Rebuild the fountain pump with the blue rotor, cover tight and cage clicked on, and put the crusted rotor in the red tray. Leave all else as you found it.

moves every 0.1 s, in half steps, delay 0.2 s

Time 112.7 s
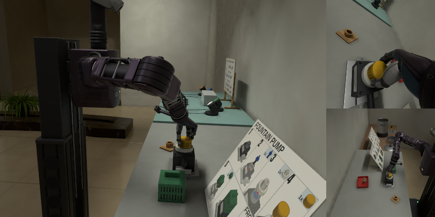C512 R521584490500600501567499574047t513510604i520569606m505570605r492536547l482535543e492513412

R499502502t500507500i500498500m500497500
R499500502t500501500i500500501m500499500
Rt500498500i500502500m500502500
R499496502t500496500i500504500m500504500e501490503
R499478502t500489500i500511499m500510500r500500501l500500501
R497458497498498499500i500508500r500499504l500498504
R492442474498490499500t500494500m500505500r500499503l500499503
R482444447498480499500t500499500i500501500r500499505l501498504e434460452
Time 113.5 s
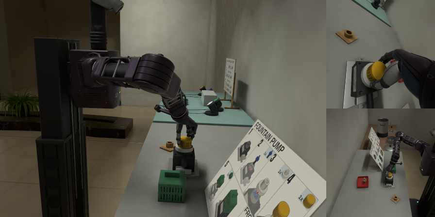C512 R521581490500600500567500574066t512500604i520579606m505579606r492535549l482535544e491510412

R474462421500470500500r500499504l501499503e406490434
R469486405499464502500r500499504e390524426
R469504394499462502500r500500502e388544438
R468508396499460502500l500500501e394546451
R468508396500458500500r500500501l500500501e402536464
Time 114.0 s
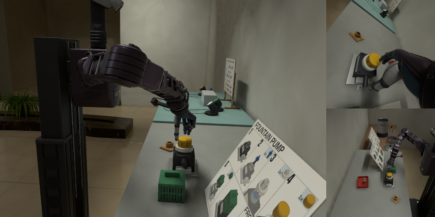C512 R516574471500600500548500588068t512499604i520580606m505580606r492534555l482533549e470509398

R467508398500458500500
R468518402500458500500
R471530412499462502500
R483540439499470502500
R491542470497480501500
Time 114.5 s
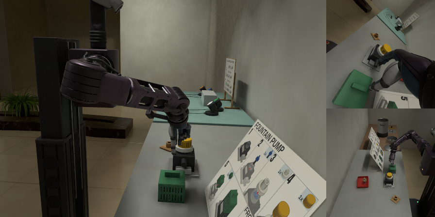C512 R509577447501600501517499599068t512499604i520580606m505580606r492534556l482533550e452516392

R498532493
R500516500497496501500
hold
hold
hold
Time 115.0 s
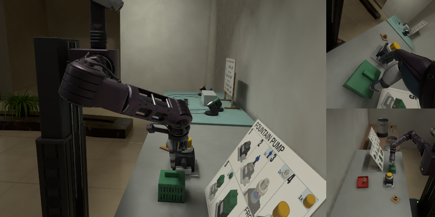C512 R508583443500600500508500600068t512499604i520580606m505580606r492534556l482533550e453517393

R499518497t500512500i500490500m500489500
R498534495
R498546495t500511500i500491500m500489500
R498544499t500510500i500491500m500488500
R499538502t500509500i500490500m500494500
R499528502t500503500i500495500m500494500
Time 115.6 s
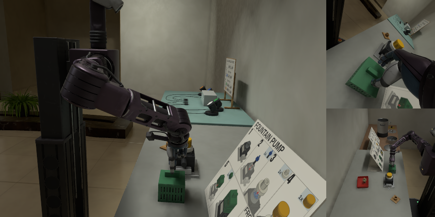C512 R508591442500600500508500600042t512512605i520568606m505566606r492534556l482533550e455518393

R499516502t500503500i500496500
R499508502t500502499i500496499m500496499r500500499
Rt500502500i500498500m500499500r500501500
Ri500499500r499500500
Rm500501500r500500501
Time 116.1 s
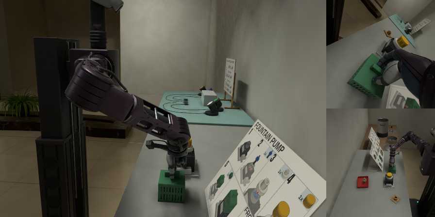C512 R507595442500600500508500600028t512518605i520560606m505560606r491534556l482533550e457519393

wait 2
Rt500506500i500493500m500495500
Rr500500499
Rt500506500i500493500m500495500
Rt500505500i500493500m500495500
Rt500505500i500493500m500495500
Rt500505500i500492499m500495500
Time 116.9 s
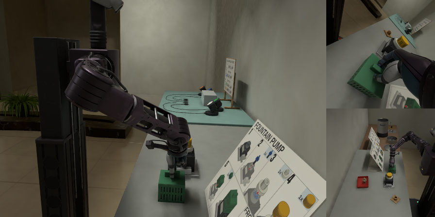C512 R507595442500600500508500600015t513525605i520552606m505554605r492534555l482533550e457519393

Rt500500499i500498499m500494500
Rm500494500
Rt501507498i499495498m500499499
Rt501515497i498492498m500497498r500500499l500500499
Rt502522494i498489497m499495496r500500497l500500498
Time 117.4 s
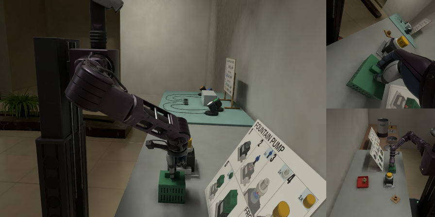C512 R507595442500600500508500600011t512524605i521548606m505548606r492534555l482533550e457519393

Rt502522493i497488496m499492496l501500498
R499486502l501500498
R499464502r500500498l501501498
R499436502r500500498l500500498
R499414502
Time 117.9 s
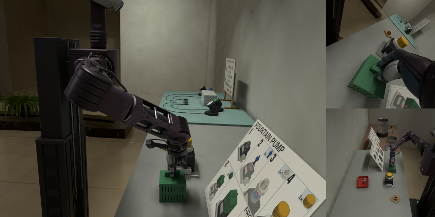C512 R507592442500600500508500600009t512527605i520548606m505549605r492534552l483533547e456518393

R499404502r500500498l500500498
R501400503
R502398507
R504396514t504520493r500501498l500501499
R508410537
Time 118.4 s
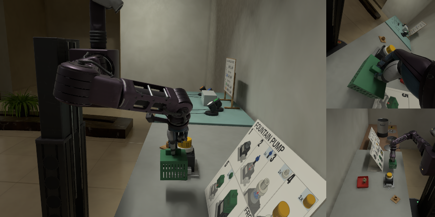C512 R508570442501600500508500600009t512527605i520548606m505549605r492534549l482533545e449516392

R519438568
R528466596e569468515
R534486611i497487495r499501499l500501499
R534498615
R534502617
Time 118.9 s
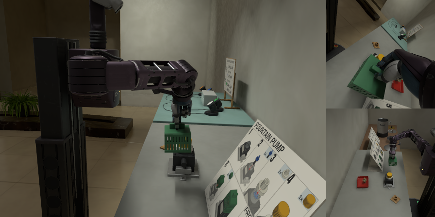C512 R512556458500600500508500600009t512527605i520548606m505549605r492535548l482535544e461509395

R532504617e597472550
R532502617e594470558
R528508598e579478555
R518518570
R510522537
